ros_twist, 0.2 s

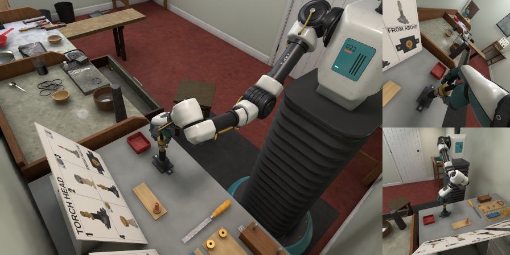R 565 -302 156, 0 0 -100, 10 -100 0, 23, tips 6 29 123, 26 66 125, 7 69 125, -10 43 56, -22 42 51. Base. Camera 887 203 828, -47 -52 -71, -78 63 6

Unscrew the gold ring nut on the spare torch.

twist: {linear: {x: 0.003, y: 0.002, z: 0.000}, angular: {x: -0.01, y: -0.02, z: 0.19}}
gripper: {position: 0.009}
thumb: {thumb_x: 0.002, thumb_y: -0.071, thumb_z: 0.054}
index: {index_x: 0.003, index_y: 0.039, index_z: 0.023}
middle: {middle_x: 0.004, middle_y: 0.042, middle_z: 0.024}
ring: {ring_x: 0.000, ring_y: 0.000, ring_z: 0.000}
little: {little_x: 0.000, little_y: 0.000, little_z: 0.000}
cmd_vel: {linear: {x: 0.000, y: 0.000}, angular: {z: 0.00}}
